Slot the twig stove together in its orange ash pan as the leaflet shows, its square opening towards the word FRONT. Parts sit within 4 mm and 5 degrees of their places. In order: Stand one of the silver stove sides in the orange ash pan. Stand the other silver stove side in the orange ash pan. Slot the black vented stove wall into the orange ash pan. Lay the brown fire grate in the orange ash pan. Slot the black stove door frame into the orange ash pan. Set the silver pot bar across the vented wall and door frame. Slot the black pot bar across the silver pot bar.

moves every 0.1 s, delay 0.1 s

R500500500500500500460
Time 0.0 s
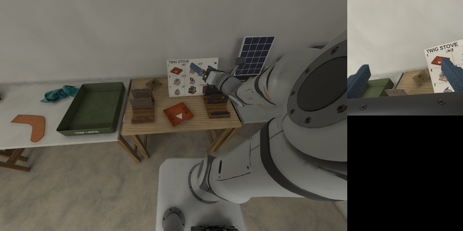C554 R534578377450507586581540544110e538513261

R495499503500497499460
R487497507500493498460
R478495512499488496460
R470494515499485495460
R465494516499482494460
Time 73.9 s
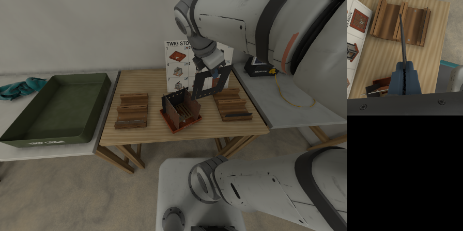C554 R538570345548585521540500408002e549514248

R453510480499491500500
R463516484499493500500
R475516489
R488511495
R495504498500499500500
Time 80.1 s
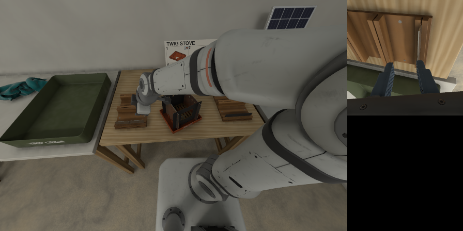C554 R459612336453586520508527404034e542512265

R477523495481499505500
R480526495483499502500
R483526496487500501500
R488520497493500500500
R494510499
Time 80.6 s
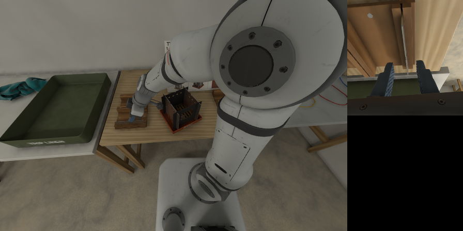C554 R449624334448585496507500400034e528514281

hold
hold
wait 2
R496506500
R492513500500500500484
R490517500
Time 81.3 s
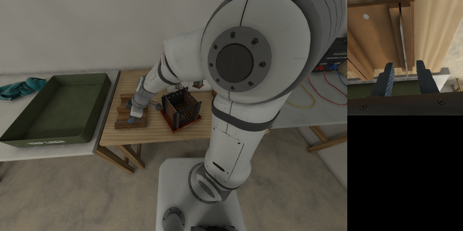C554 R447626334448585496508500400034e525515284

R491515499
R493512499
R494510499
hold
R499502500
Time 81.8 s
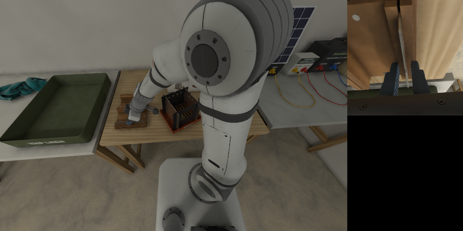C554 R443634334448585496508500400018e519517289

hold
R500500500500500500482
hold
R500499500
hold
hold
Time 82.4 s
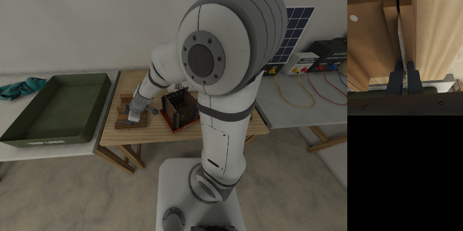C554 R443634334448585495508500400002e519517289

hold
R500495500
R500488500
R500481500
R500480500
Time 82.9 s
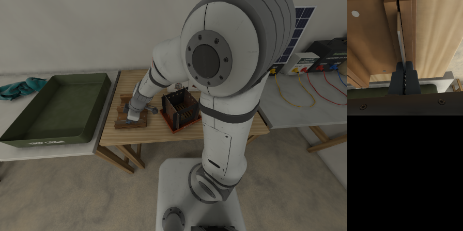C554 R443631334448585495508499400001e520517288

R500484500
R500491500
hold
hold
hold
R504487501500499501500
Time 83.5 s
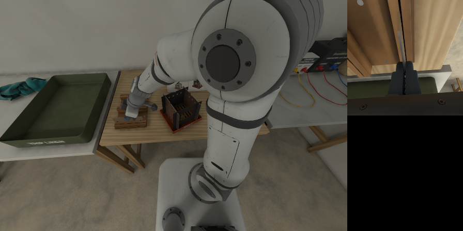C554 R443625334448585496508500400001e523516285

R510472502500498501500
R521459505500495500500
R531456507500492499500
R541458509500491499500
R546462510500490500500
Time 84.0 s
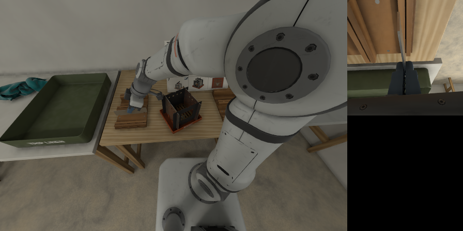C554 R454608336448585491517500402001e534513276

R550467511500490500500
R552471512500490500500
R554475512500490499500
R556479512500490499500
R558485513500490499500
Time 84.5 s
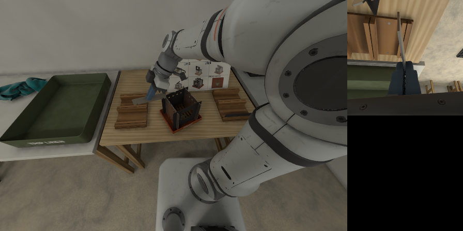C554 R477594342450585483532500405001e539512270

R559490513500490500500
R559500514500490500500
R555509514500491499500
R544517511500493499500
R530518507
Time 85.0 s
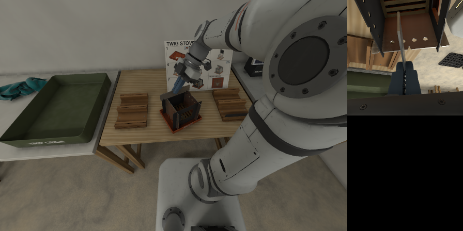C554 R506593348453585475547500412001e540513273

R515513503
hold
R501501500
hold
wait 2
R499504500
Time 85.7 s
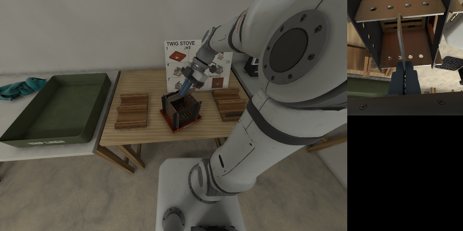C554 R511597349454585474548500413001e540513277

R498508500
R498512500
R499513500
R500512500
R500510500
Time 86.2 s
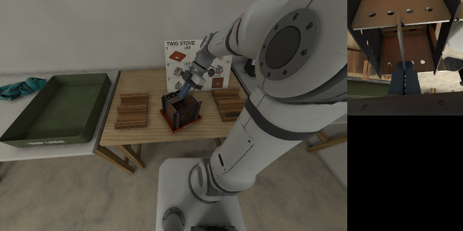C554 R511602349454585474549500413001e540513279

R500506500
hold
hold
R500502500500500500514
hold
hold
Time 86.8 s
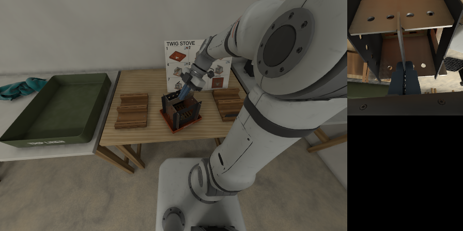C554 R511604349454585474548500413001e540513281

hold
R500497500
R500488500
R501477500500501500519
R506470501500506499500
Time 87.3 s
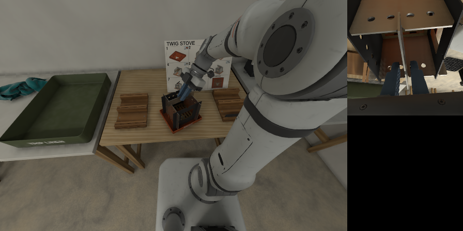C554 R511602349454585474548500413020e540513279

R512470503500511499500
R515479504500516500500
R516490505500519500500
R515498505500520499500
R515500506500520499500
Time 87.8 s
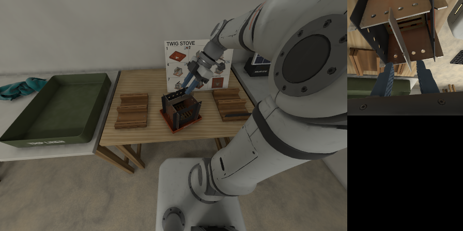C554 R516592351450585484530500405034e541512272

R514502505500520499500
R514503504500521499500
R514503504500521499500
R515503504500520499500
R515504505500520499500
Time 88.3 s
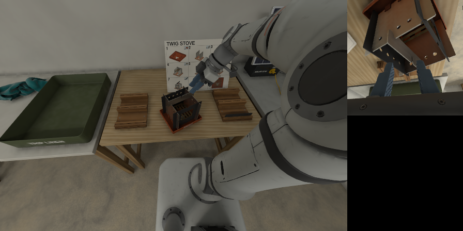C554 R523592353449586502494499400034e540512264

R514505505500520499500
R514505504500520499500
R515505504500520499500
R515505503500520499500
R515506503500520499500
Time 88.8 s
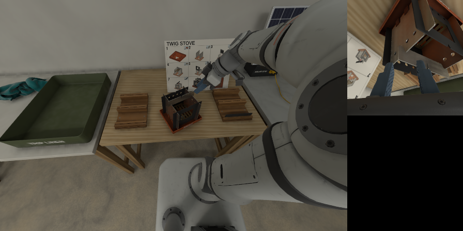C554 R531595356454587519460499408034e538513258

R515506503500520499500
R515506503499521499500
R515506503499520500500
R515506503500520500500
R515506502500520499500
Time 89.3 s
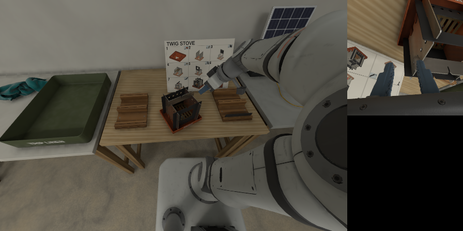C554 R538598357465588533431499428034e537513254

R515506501499520499500
R515506502499520499500
R515507502499521500500
R515507501500520500500
R515507501500520499500
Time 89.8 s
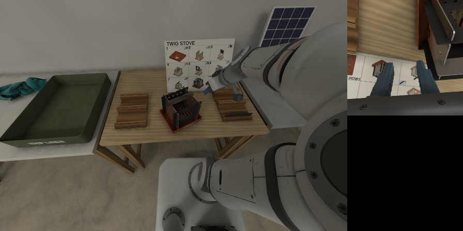C554 R546601358479588542410499457034e536514250

R515507501499520499500
R515507501499520500500
R515507500499520500500
R515507499499521500500
R514507499499521500500
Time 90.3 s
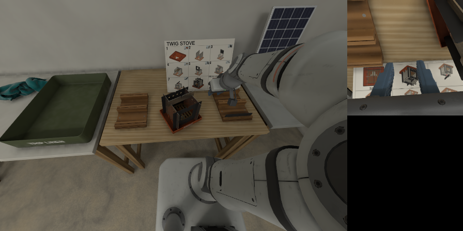C554 R554605358495589545400499490034e536514250

R515508499499520500500
R515508499500520500500
R515508498500520500500
R514508498499521500500
R514508498499521500500
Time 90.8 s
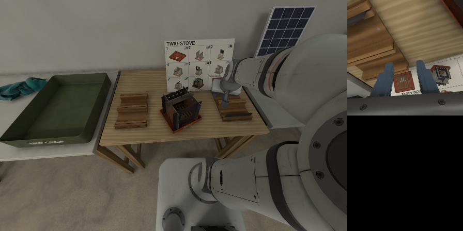C554 R561609358511590543403499526034e537514251

R514508498499521500500
R514508496499520501500
R514508496500520501500
R514508496500521501500
R513508495499521500500
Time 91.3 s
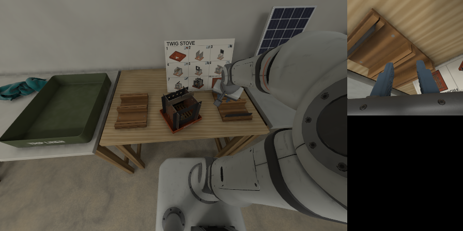C554 R568613356524590535418500558034e538513257

R513508495499520500500
R513508495500520500500
R513508495500521501500
R512508494500521501500
R512509494499520501500
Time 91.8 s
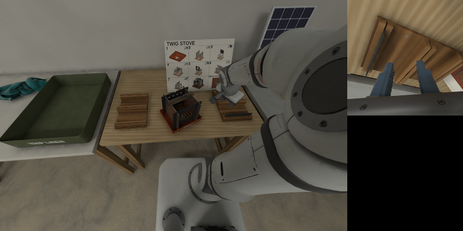C554 R575617354535591524444500583034e540512264

R512509493499520501500
R512509492500520501500
R512510490500520500500
R513510488500519500500
R514512487499515500500
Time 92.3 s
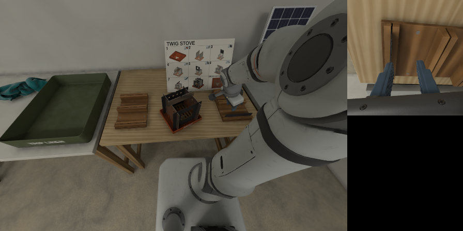C554 R581622350539591510476500597034e541512271

R513512486500511501500
R508508490
R503503495500502500500
hold
hold
